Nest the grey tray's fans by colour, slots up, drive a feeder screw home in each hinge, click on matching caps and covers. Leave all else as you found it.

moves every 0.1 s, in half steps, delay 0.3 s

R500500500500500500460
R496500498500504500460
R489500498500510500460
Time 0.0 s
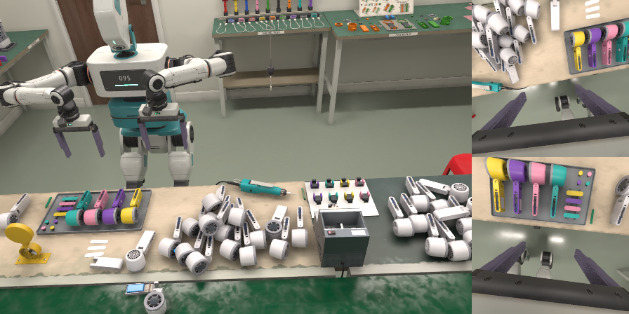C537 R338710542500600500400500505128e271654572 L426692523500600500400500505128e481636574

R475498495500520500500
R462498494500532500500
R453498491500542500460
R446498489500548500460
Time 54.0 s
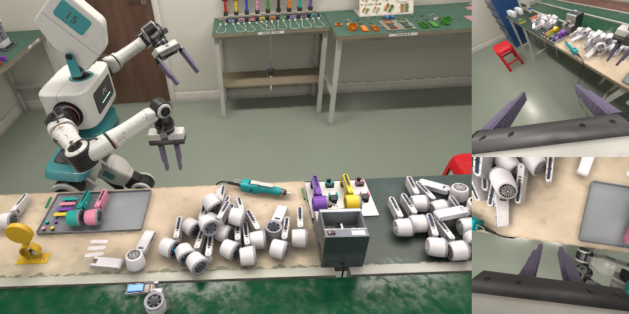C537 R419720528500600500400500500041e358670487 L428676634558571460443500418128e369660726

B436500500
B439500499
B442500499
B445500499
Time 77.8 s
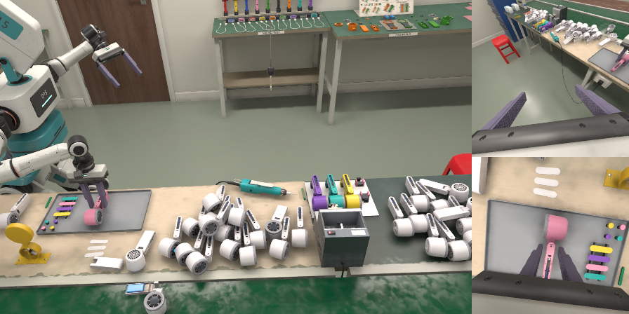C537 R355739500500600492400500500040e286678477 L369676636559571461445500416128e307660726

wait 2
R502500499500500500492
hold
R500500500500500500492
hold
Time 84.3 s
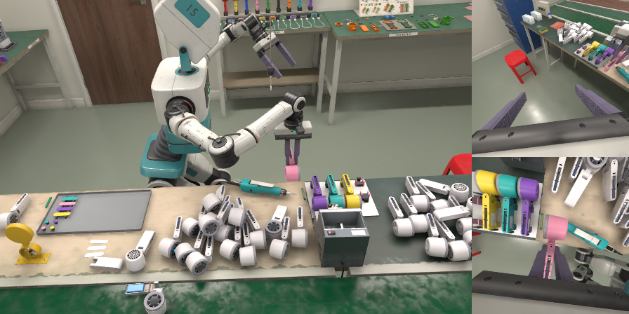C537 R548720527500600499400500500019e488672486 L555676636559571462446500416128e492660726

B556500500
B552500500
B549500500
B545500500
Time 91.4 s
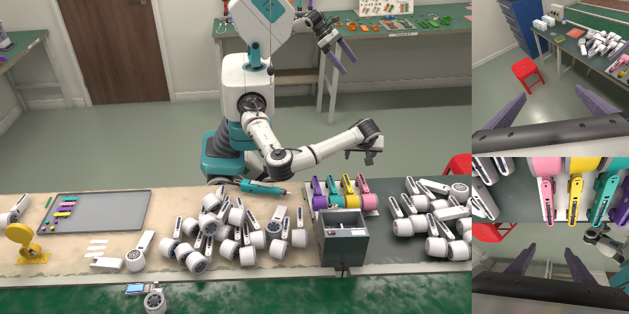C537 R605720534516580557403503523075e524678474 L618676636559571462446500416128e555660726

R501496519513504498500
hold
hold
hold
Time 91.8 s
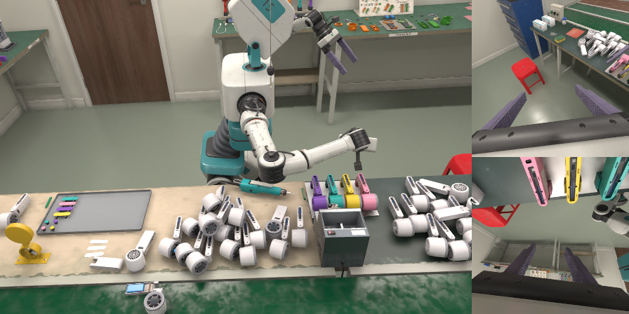C537 R605717545524563574405500531075e517679472 L618676637559571462446500416128e555660726

B502500500
B508500500
R500500500 B518500500
B528500500
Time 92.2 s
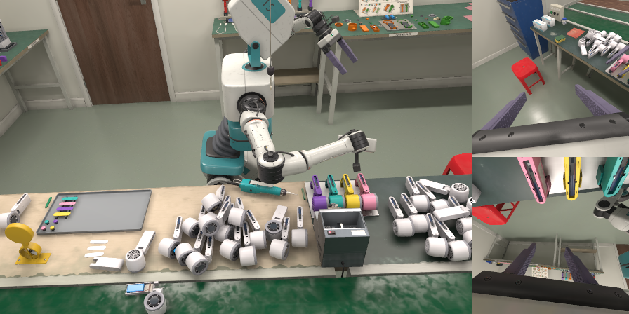C537 R605717546525562575405500531075e518679472 L618675636559571462446500416128e555660726

B538500500
B546500500
B552500500
B558500500
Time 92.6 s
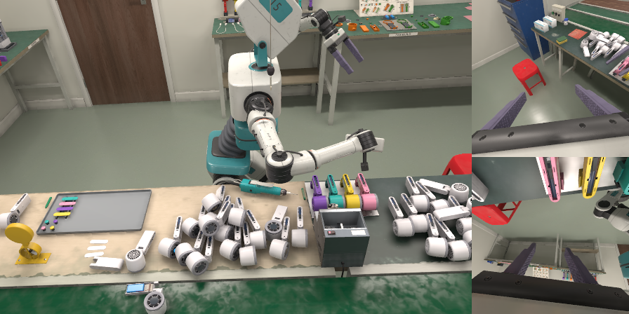C537 R616717546525562575405500531075e529679472 L629675637559571462446500416128e566660726

B563500500
B566500499
B568500499
B568500500
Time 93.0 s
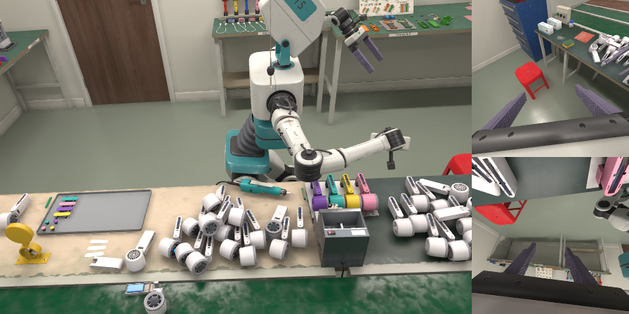C537 R641717546525562575405500531075e553679473 L654675637559571462446500416128e591660727

B568500500
B566500500
B562500500
B557500500
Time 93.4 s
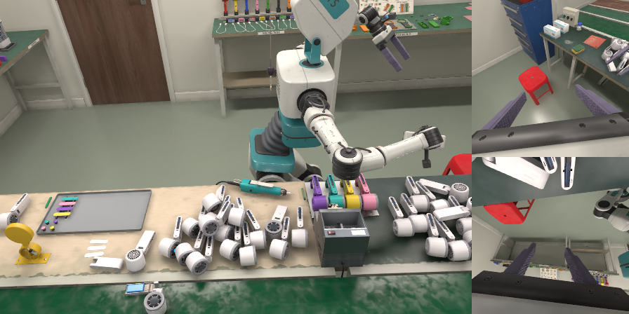C537 R667717546525562575405500531075e576679473 L680676637559571462446500416128e614660727

B551500500
B544500500
B537500500
B528500500
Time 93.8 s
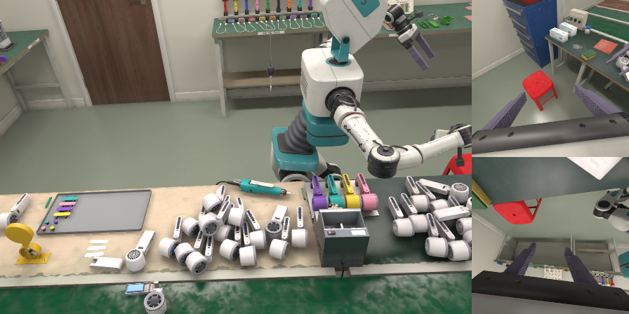C537 R697717546524562575405500531075e609679473 L709676637559571462446500416128e647660727

B518500500
B508500500
B502500497
B498500492
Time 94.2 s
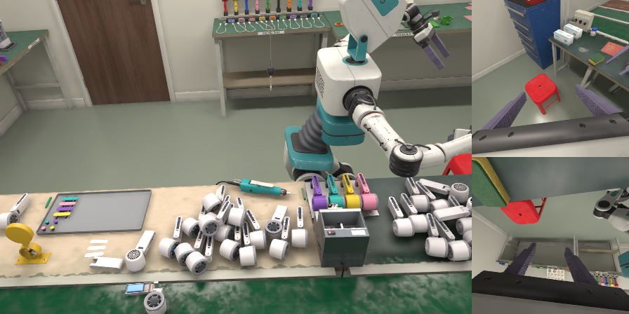C537 R710717546524562575405500531075e622679473 L722676637559571462446500416128e660660727

B497500486
B496500479
B495500472
R499500498 L501500497 B494500465
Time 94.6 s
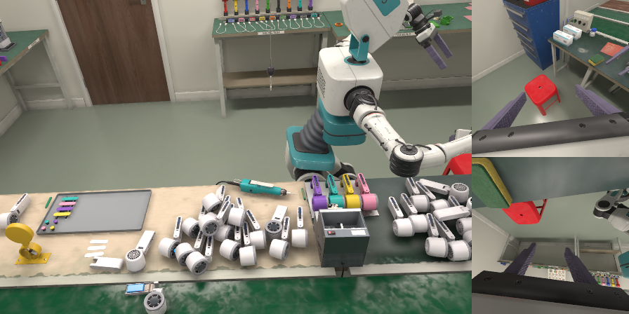C537 R708717544526562574406500533075e618679472 L722676634558571460444500417128e662660725

B492500459
B491500453
B490501448
B489501443
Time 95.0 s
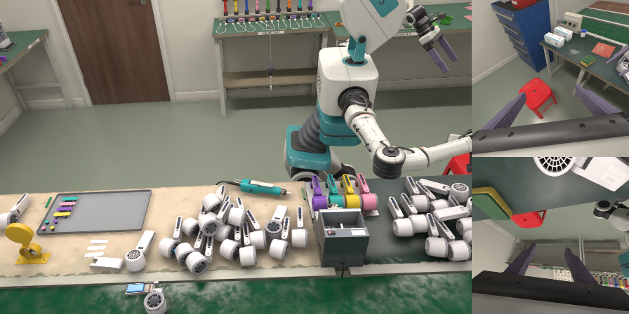C537 R699717534533562572409500541075e607679471 L722676623555571455437500422128e668660720

B488501438
R499500498 B487501433
L499500498 B486501429
B486501425
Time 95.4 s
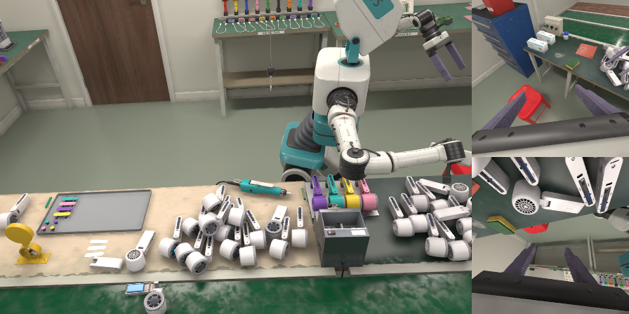C537 R681717519544562565417500556075e581679472 L718676603547571447425500434128e680660708

R498500501500502500500 B485501422
B485501420
B484501418
B484501417
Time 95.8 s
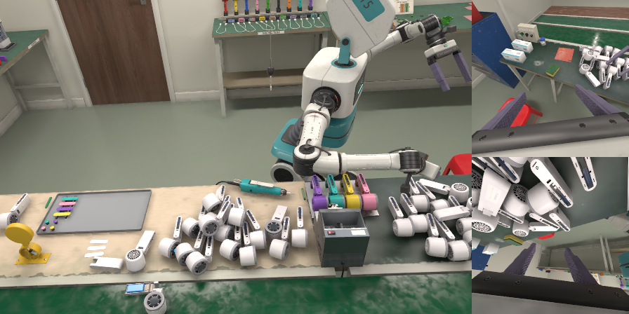C537 R649717502559562552434500575075e536679483 L705676574532571437411500454128e696660683

B484501416
B484501416
B484502416
B484502417
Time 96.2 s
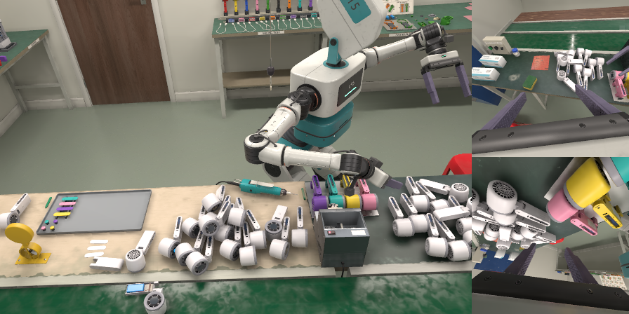C537 R613717493570562535455500589075e499678503 L686676549515571431402500478128e705660657

R500500500 B484501418
B485501420
B485501423
B486501426
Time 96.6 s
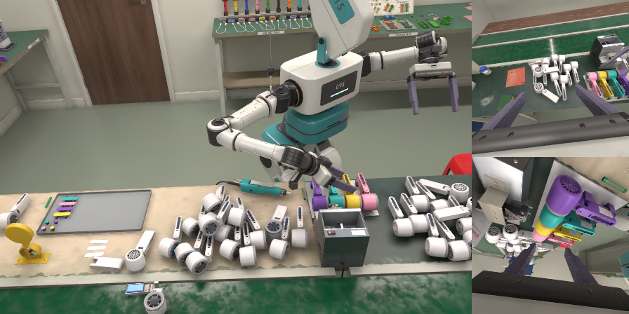C537 R581717493576562519476500597075e475678524 L664676531500571430400500500128e706660636

B486501430
B487501434
B488500438
B489500443
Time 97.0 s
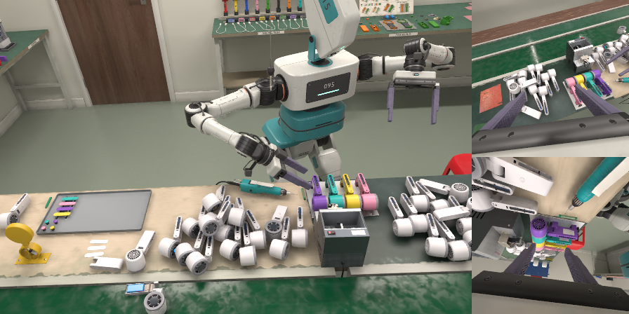C537 R545717502579562499502500600075e448678564 L635676518482571432403500526128e701660605

B490501448
R502500499 B491501454
L503500501 B493500460
R502500499 B494500466
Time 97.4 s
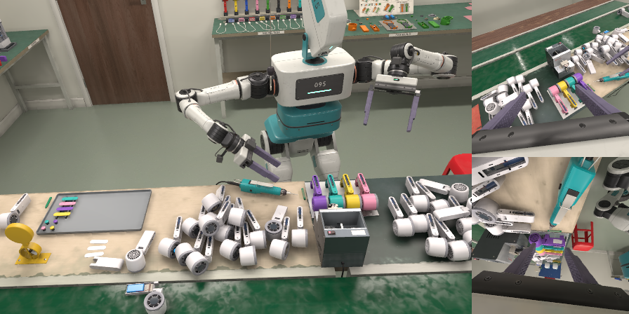C537 R522717514577562485519500598075e437679592 L613676513470571436409500542128e694660587

R502500499500498500500 B495500473
B496500480
B497500486
L503500501 B498500493
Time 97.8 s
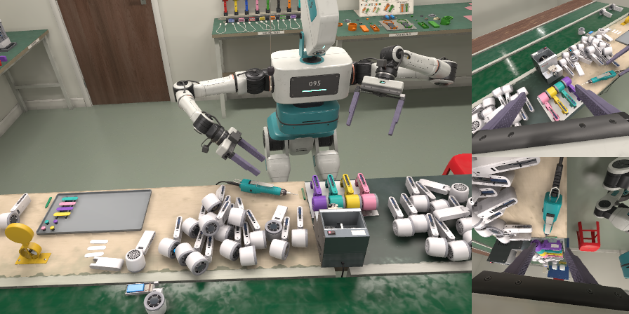C537 R509717522575562477529500596075e434679608 L600676512463571440414500552128e688660577

hold
hold
hold
hold
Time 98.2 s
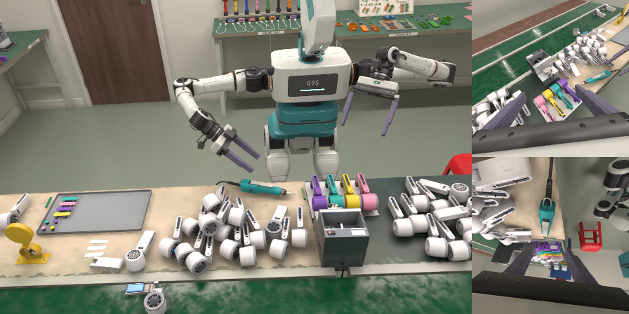C537 R506717525575562475531500595075e433679613 L597676512462571441416500554128e687660575

R500502500
R498510494
R496520488
R495536482
R493546476500502500500
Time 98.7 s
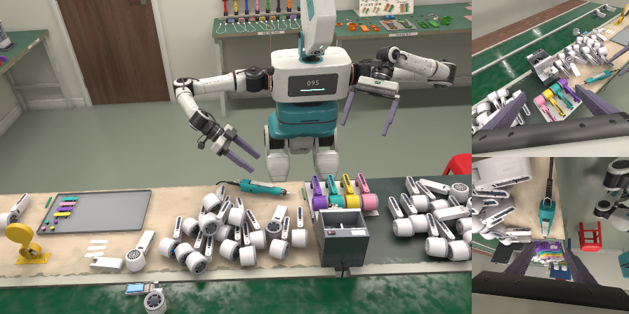C537 R507717525575562476531500595075e433679612 L597676512462571441416500554128e687660575

R492540478
R494528485
R497514492
hold
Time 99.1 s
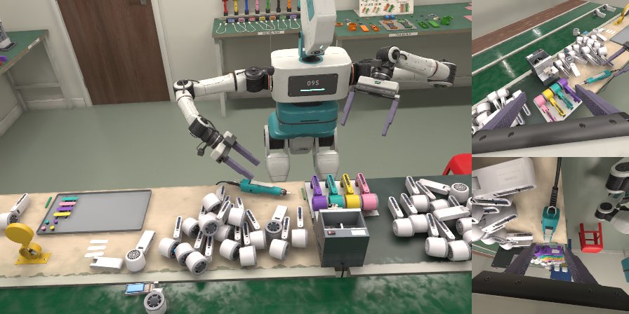C537 R505725520575561475532500595075e434681608 L597676512462571441416500554128e687660575

hold
hold
hold
hold
hold
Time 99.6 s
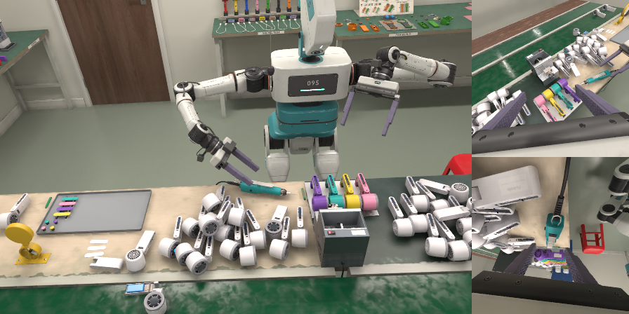C537 R505728519575562475532500595075e434681608 L597676512462571441416500554128e687660575

R502516499
R504534499
R504552499
R504560499
R502554499
R500540500
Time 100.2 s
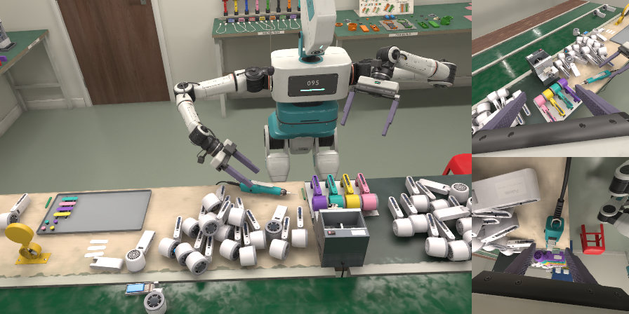C537 R505731519575562475532500595075e434682607 L597676512462571441416500554128e687660575

R500520500
hold
R500500500
R500500500500500500460
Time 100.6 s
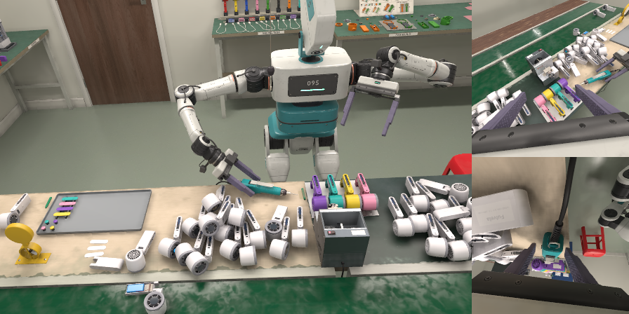C537 R506743519575562475532500595075e435685605 L597676512462571441416500554128e687660575

R500500500500500500460
R500500500500500500460
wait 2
R500500500500500500460
R500500500500500500460
R500500500500500500490
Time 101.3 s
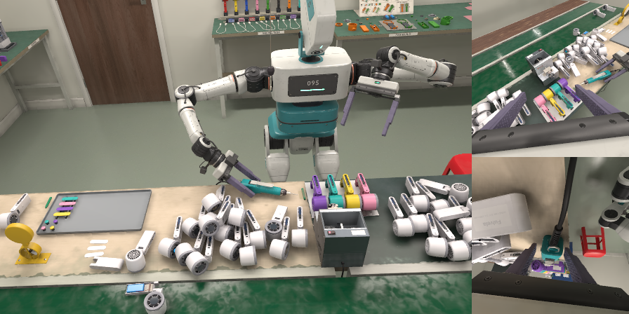C537 R506743518575562475532500595050e435685605 L597676512462571441416500554128e687660575

R500500500500500500490
R500500500500500500490
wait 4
R500482500
R500462500
R501432502500498500500
R504412509502496503500
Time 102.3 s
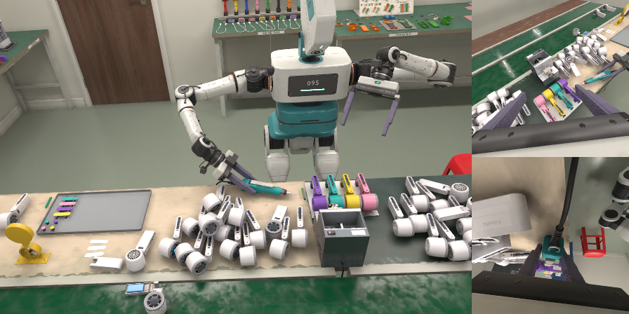C537 R506743519575562475532500595045e434684606 L597676512462571441416500554128e687660575

R510404525502490511500
R519410542501482516500 L500500500500500500460
R531420552500474522500 L497500495498504501460
R538430552501470526500 L494502487497510502460
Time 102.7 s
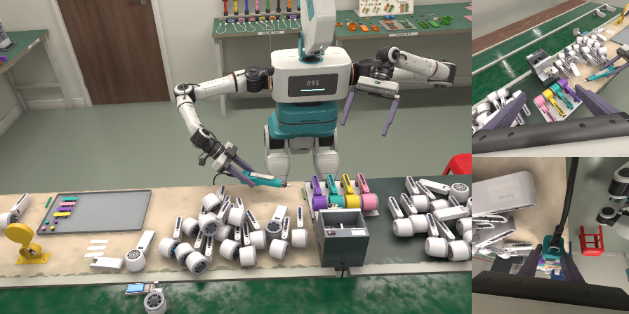C537 R506731519574563477530500595045e434682607 L597676512462571441416500554128e687660575

R542448547498468528500e515478451 L490504482498514504460e503510501
R543462541493466529500 L486504480498516504500e498514494
R543470538490466528500 L485502479498518504500
R544470535493466529500 L485504479496518505500
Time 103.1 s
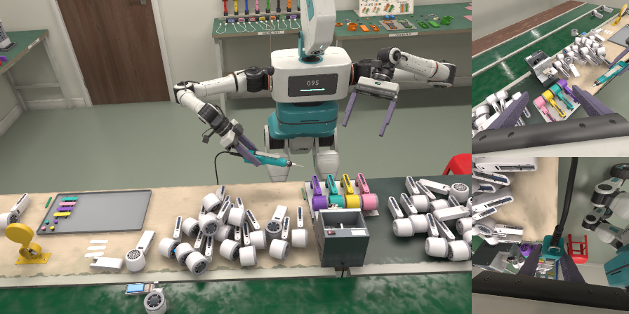C537 R513712531563577491510503599045e436677599 L596676511458570442419500558092e687661575

R544470535493466529500 L488502479496518505500
R545470537493466529500 L488502479496516505500
R542470537490468528500 L486502480496516505500
R541470535490468528500 L486502480498516504500
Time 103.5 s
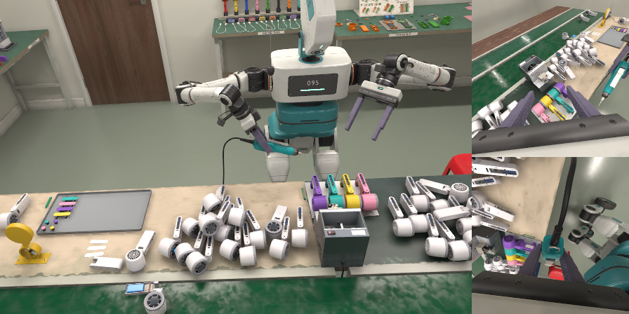C537 R522706539544590501483508598045e443671585 L593677506449567447427499568085e687665573

R541468528492466527500 L486502480498518504500
R542468519492466527500 L486504480496518505500
R542468505488466525500e569436460 L488504479496516505500
R541470489484464523500e565424477 L489502481495516503500
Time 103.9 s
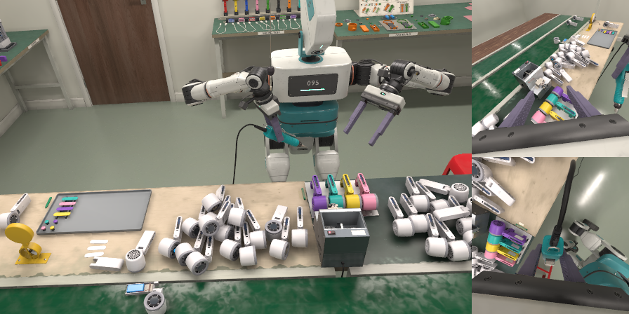C537 R531700547522598502458507590045e455662571 L590677501440565453436498577085e685668571

R538468471484464519500e561424490 L488502482497516502500
R539470454481462515500e557436495 L486502480498516504500
R536472436477462513500e552456494 L486504480496516505500
R536472425475462510500e547478487 L488504479496516505500
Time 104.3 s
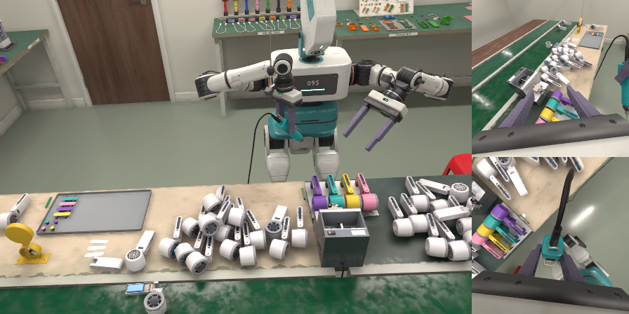C537 R539695547505600498437505577045e467651565 L588678497433562458446498584085e683671569

R534472416476462507500e541490486 L489502481496516505500
R535472410476462507500e537494487 L488502482498518504500
R537472409476462507500e534494489 L486502480498518504500
R537472409475460505500 L488502482496516505500
